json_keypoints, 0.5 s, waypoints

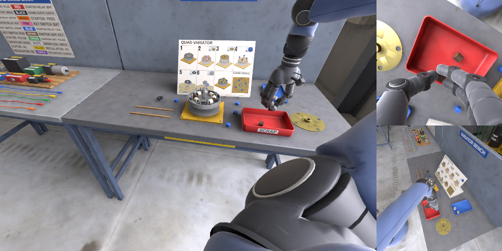R 318 -763 90, 2 1 -100, 52 85 1, 2, tips 0 -14 176, 15 4 176, -15 18 178. Base. Head -43 39. Camera 113 -67 483, 57 -53 -63, -68 -73 0
{"arm": {"points": [316.3, -763.4, 209.7, 312.5, -772.3, 89.6, 324.2, -753.2, 89.9], "thumb": [0.0, -14.3, 176.1], "index": [15.2, 3.6, 176.1], "middle": [-15.2, 17.7, 178.3]}, "base": [0.0, 0.0, 0.000], "head": [-0.748, 0.678]}

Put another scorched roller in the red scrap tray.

{"arm": {"points": [302.4, -772.6, 205.3, 297.9, -781.6, 85.3, 308.4, -764.6, 85.3], "thumb": [0.0, -8.2, 174.1], "index": [15.2, 3.6, 175.1], "middle": [-15.2, 6.7, 174.3]}, "base": [-0.1, 0.0, 0.000]}
